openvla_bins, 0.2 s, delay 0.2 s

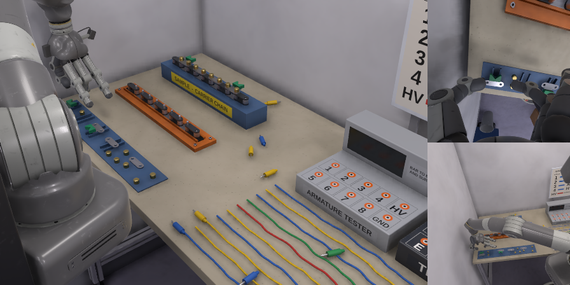R -399 -152 1513, 5 85 53, 72 34 -60, 48, tips 0 -37 158, 30 124 157, 0 34 160, -30 119 162. Camera 1557, -3 -83 -55

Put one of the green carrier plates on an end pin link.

125 134 130 129 135 133 81 128 128 128 128 128 128 128 128 128 128 128 128
